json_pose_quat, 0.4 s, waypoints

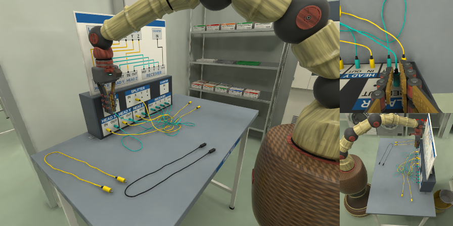R 800 76 144, 5 -2 -100, 25 97 0, 11. Base. Camera 294 605 418, 36 -84 -40, -92 -39 -2
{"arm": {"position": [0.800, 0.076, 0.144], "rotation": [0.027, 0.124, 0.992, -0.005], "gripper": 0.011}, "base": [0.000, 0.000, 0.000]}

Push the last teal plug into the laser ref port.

{"arm": {"rotation": [0.027, 0.124, 0.992, -0.006], "gripper": 0.025}}
